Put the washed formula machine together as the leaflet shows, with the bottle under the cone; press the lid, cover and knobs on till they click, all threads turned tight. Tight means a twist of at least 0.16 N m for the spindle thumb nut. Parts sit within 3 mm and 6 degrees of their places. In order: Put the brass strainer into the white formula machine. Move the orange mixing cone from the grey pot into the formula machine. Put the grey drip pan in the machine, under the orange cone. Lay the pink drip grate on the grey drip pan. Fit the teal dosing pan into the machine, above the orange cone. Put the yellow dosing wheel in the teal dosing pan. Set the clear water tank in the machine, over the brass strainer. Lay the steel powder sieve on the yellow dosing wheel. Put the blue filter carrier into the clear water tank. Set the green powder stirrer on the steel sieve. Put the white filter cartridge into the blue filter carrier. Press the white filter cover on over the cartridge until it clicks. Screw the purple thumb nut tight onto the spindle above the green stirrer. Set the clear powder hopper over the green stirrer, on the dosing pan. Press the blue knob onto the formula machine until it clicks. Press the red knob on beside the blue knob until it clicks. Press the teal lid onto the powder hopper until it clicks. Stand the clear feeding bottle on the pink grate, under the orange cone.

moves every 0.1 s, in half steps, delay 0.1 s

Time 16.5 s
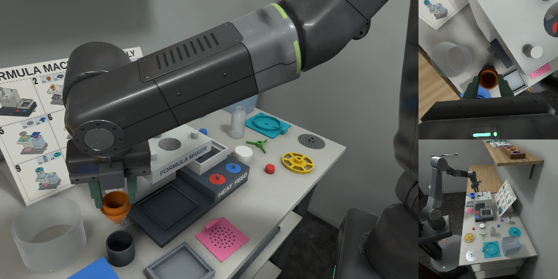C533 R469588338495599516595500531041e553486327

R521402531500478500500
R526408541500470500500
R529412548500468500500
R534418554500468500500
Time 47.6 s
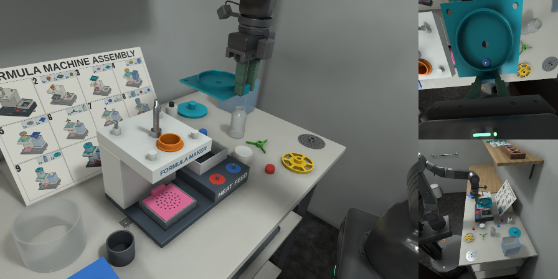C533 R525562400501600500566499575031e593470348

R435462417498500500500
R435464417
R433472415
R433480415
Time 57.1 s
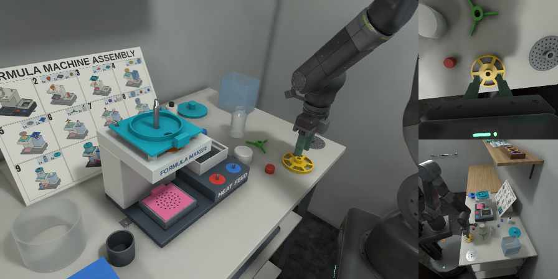C533 R581617424500600500569500572038e588478378

R498532498500498500474
R500518498
R502506498
hold
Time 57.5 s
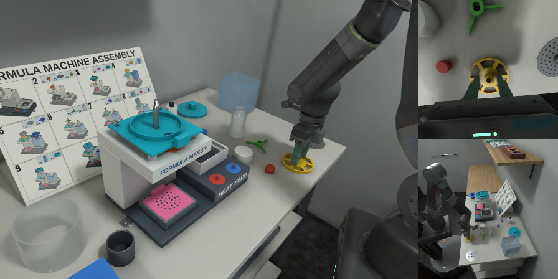C533 R580624424500600500568500573034e584482384

hold
hold
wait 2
R495476497
R487454492
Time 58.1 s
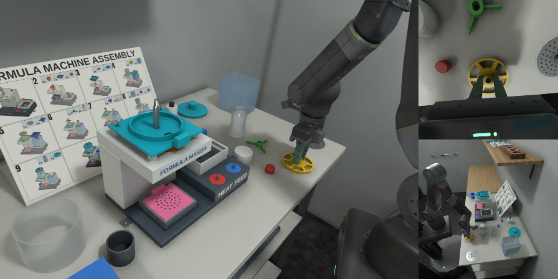C533 R580624424500600500568500573023e584482384

R464438479
R440434466
R425434461
R423438459
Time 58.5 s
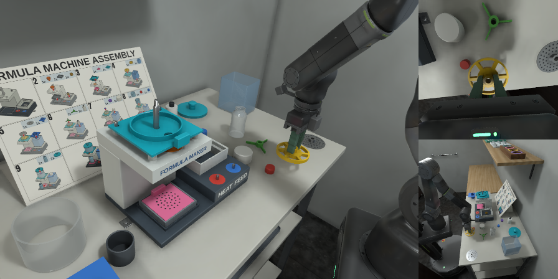C533 R570611419501600500568499573023e587476371

R421438459
R421438459498498500500
R421438459
R421438459
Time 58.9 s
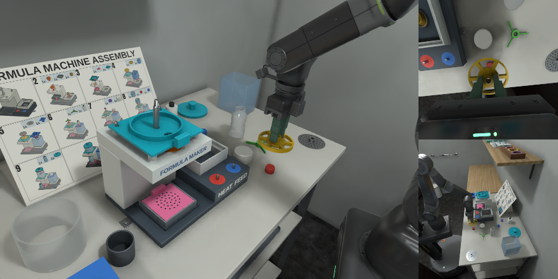C533 R553597411501600500568499573023e589472358

R421440457
R423440459
R423438459498498502500
R421438459
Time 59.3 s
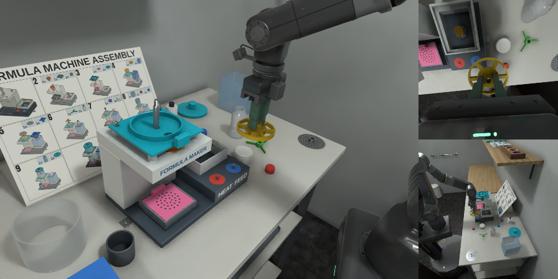C533 R536584402501600500568499574023e590471351

R421438459
R421440459500498500500
R423440461
R423438461
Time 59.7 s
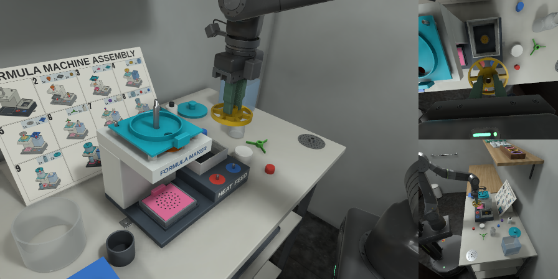C533 R518570393501600500567500575023e588471348

R423438461
R423440459
R419444458
R417452458500498500500
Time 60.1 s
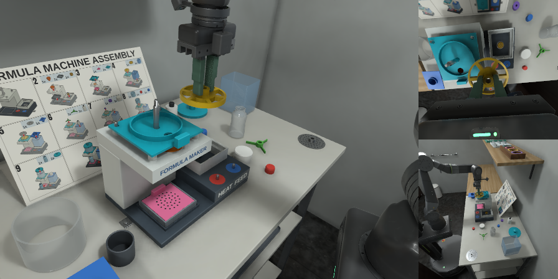C533 R501557385501600500567500575023e582472346

R417468458
R421486459
R445508470
R473524484
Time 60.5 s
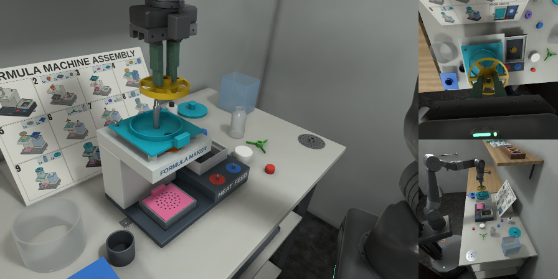C533 R483552376501600500566499575023e570477345

R493520495
R502508500
hold
hold
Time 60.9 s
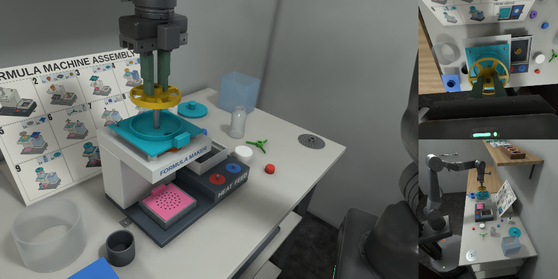C533 R481555374501600500566500575023e566478345

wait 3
R504498501
hold
R504498501
hold
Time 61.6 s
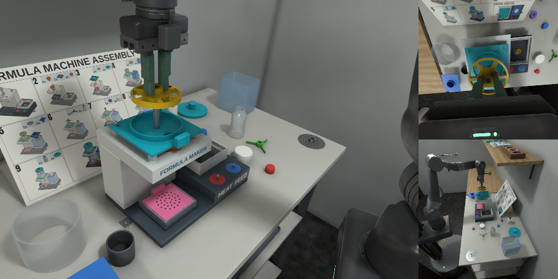C533 R481555375501600500566500575023e567478345

hold
R502508502
R502518502500498502500
R502522502
R502520502
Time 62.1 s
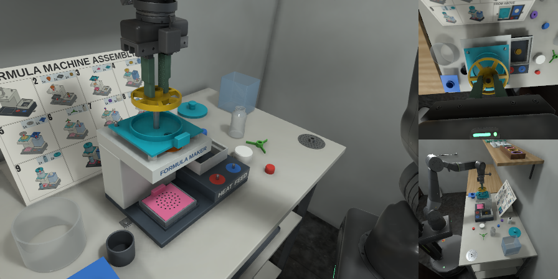C533 R481557375500600500566500576023e566478345

R502522500
R502522500
R504522499
R504520499
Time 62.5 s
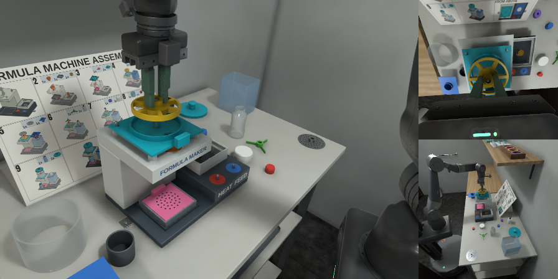C533 R481563375500600500565500576023e565479345

R504520499
R504522501
R504522501
R504522501
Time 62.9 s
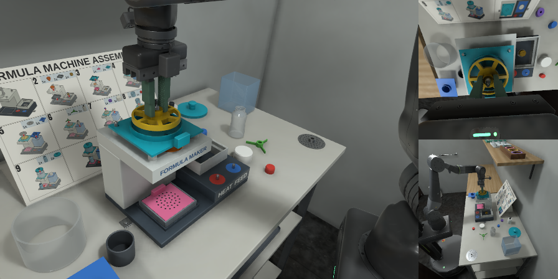C533 R481568375500600500565500576023e564479346

R504518501
R504514501
hold
R504502501
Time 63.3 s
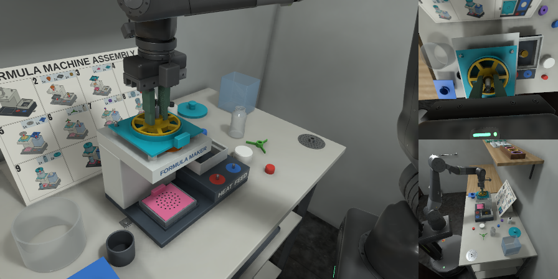C533 R481572375500600500565500576023e563480346

hold
hold
R502498500
hold
hold
hold
R502498502500500500513
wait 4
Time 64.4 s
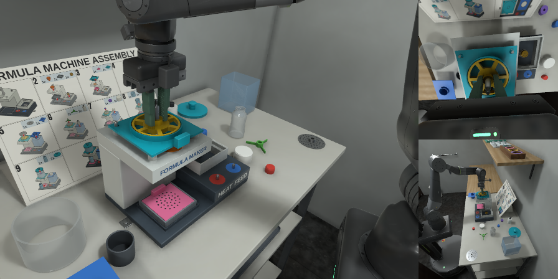C533 R481572375500600500565500576029e562480346

R504498499
hold
hold
hold
R502476500
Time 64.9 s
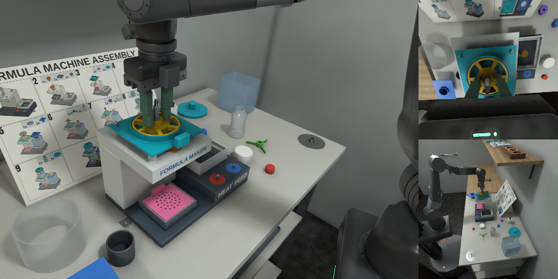C533 R481572375500600500565500576036e563480346

R502450502500500500540
R505424505500500500540
R511416517500500500540
R524436549500500500540
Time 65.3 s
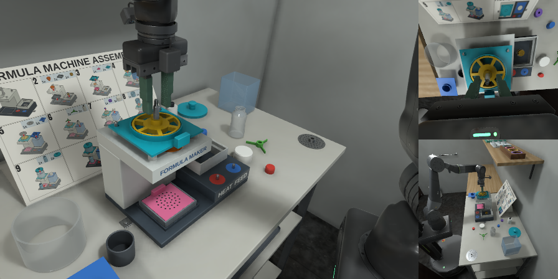C533 R481563376500600500565500576036e565479346

R536470580500500500540
R543496595498500500540
R545510594500498500534
R543518595
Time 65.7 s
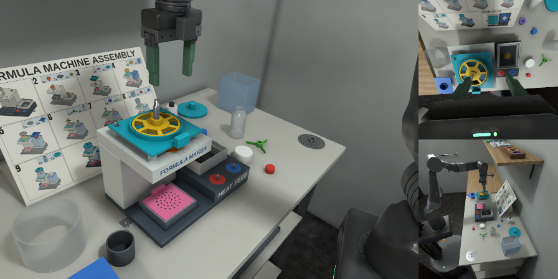C533 R488554391500600500565501576090e569477350

R542520593
R542520593500498500500
R542520593
R543522595
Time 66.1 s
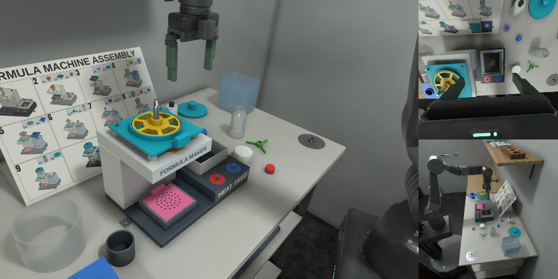C533 R497559411500600499564501577110e570478358

R542522593502498500500
R542520593
R542520593
R542522593
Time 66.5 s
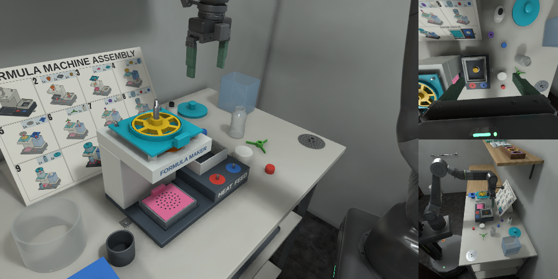C533 R506564432500600500563500578110e569481368

R542520591500498500500
R542520591
R542520593
R542522593502498500500
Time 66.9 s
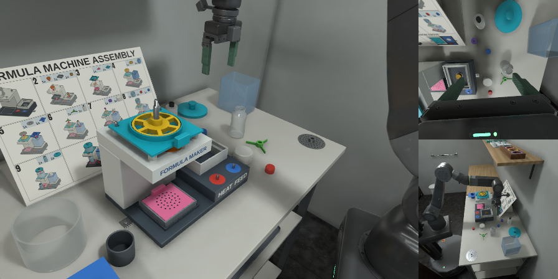C533 R515569453500600499563501578110e568487380

R542522591
R542520591
R540520591
R540520591502498500500
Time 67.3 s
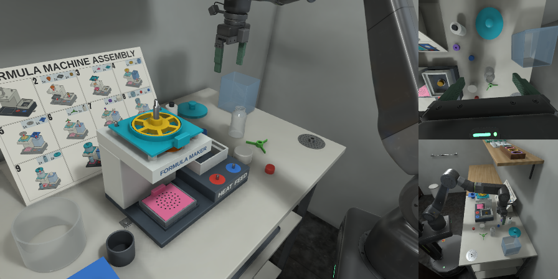C533 R524574473500600499562501579110e567495394

R542520591
R542520591500498500500
R540522591
R537526585
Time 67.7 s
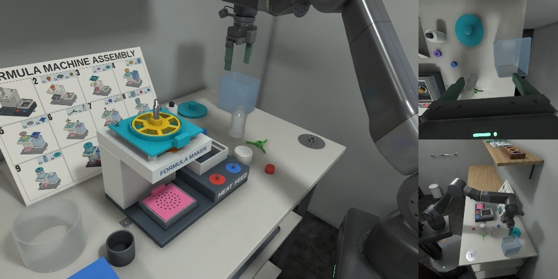C533 R533578494500600499561501580110e567507409

R533530574
R523534547502498502500
R511536521
R503520504502500500500
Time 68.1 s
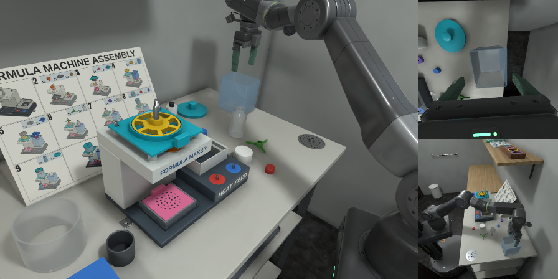C533 R540586510500600499560501580110e568522421

R502508498
hold
hold
hold
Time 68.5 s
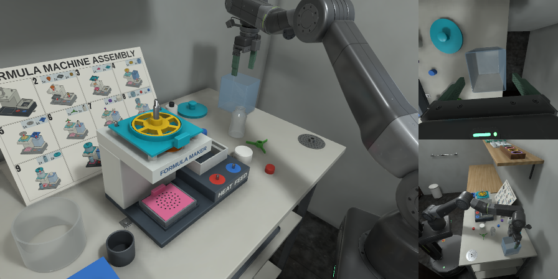C533 R541589511500600500560500580110e568523422

hold
hold
R499496494
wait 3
R498514498
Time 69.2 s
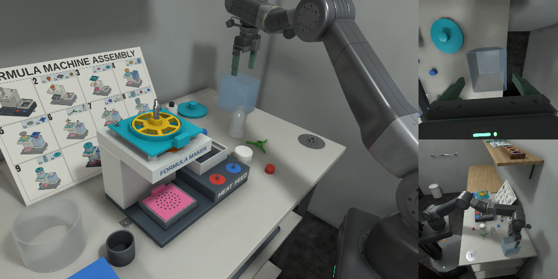C533 R540589510500600500560500580110e568523422

R495532497
R495544497
R498544498
R500536498
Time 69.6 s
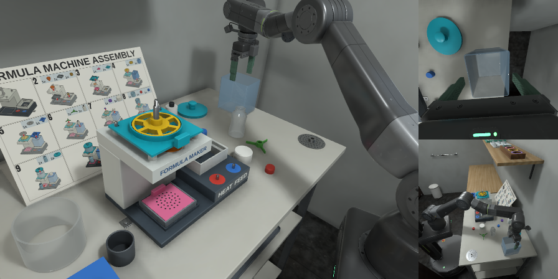C533 R540595510500600500560500580110e567525422

R499526496500500500484
R501514496
R502504498
hold
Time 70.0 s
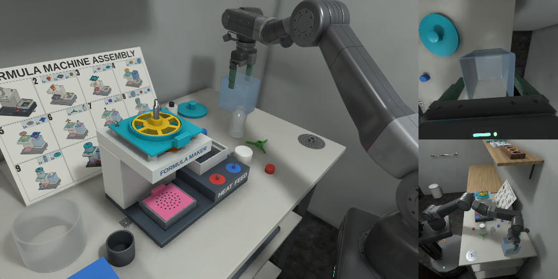C533 R539601510500600499560500580099e567526423

hold
R500498498502500500494
hold
hold
R499476494
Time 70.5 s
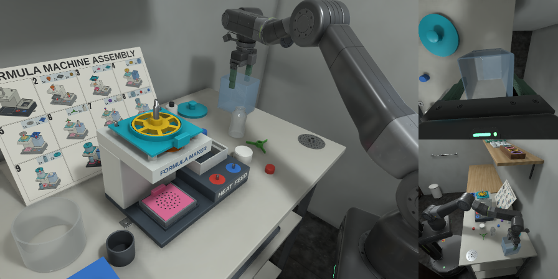C533 R539601510500600500560500580099e567526423

R498450486
R490428463
R481420442
R475416431500502500500
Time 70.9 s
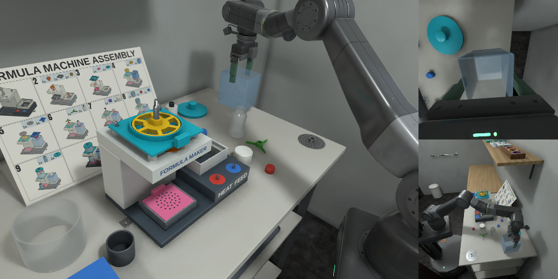C533 R538593507500600500560500580099e567520419

R477420427
R474426423498502500500
R474434419
R470456409500502500500
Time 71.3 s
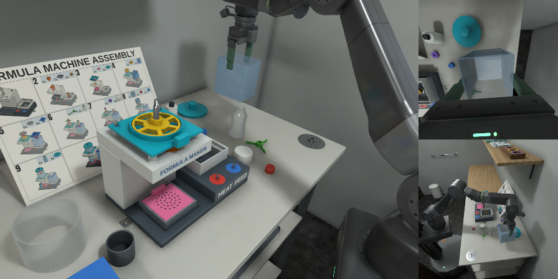C533 R532576492500600500561500579099e567505406

R467478402500504500500
R466490398
R466494396500502500500
R466496396
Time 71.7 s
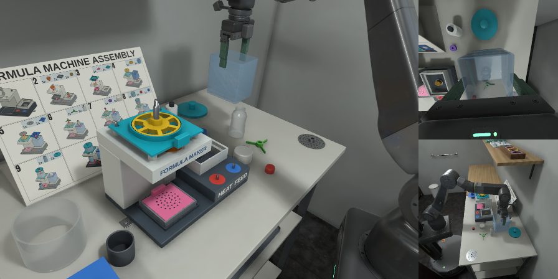C533 R525570471500600500563500578099e568492391

R464498396498502500500
R464500398498502500500
R466502398500502500500
R466502398500502500500
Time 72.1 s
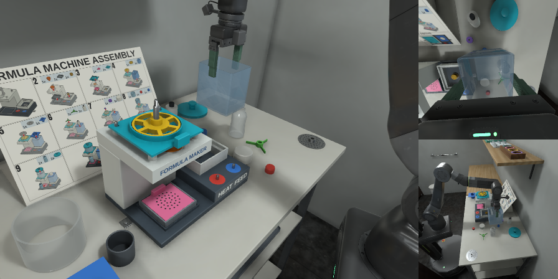C533 R517570449500600500564500577099e569485378

R466502398
R466502398498502500500
R466504398
R467506402500502500500
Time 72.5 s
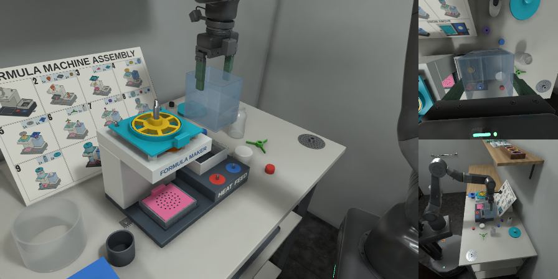C533 R509572427500600500565500576099e570480366

R471512413
R481524442
R492532473
R499524490498502500500
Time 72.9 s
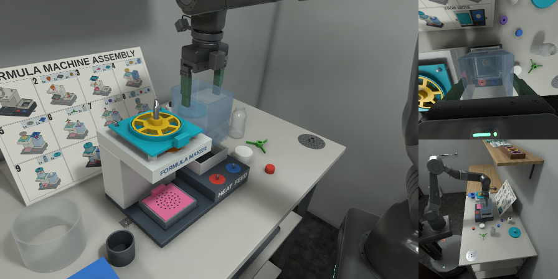C533 R503575409500600500566500575099e570478358

hold
R504498499
hold
hold
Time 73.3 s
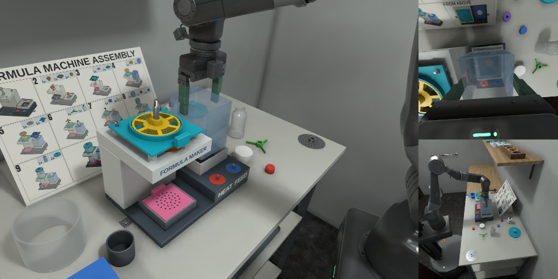C533 R502578408500600499566500575099e569479359

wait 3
R502498500
hold
hold
R501500504496500501500
R501502506490500501500
R501504506492500501500
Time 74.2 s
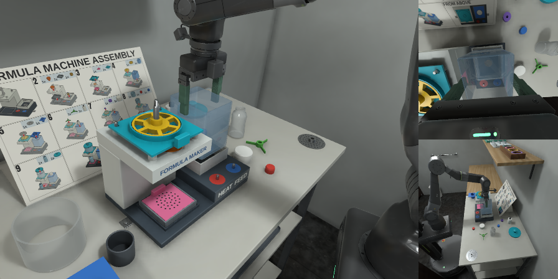C533 R502579409500600498566501575099e569479359

R501504504496500501500
R502502502
R502500502
R501498504
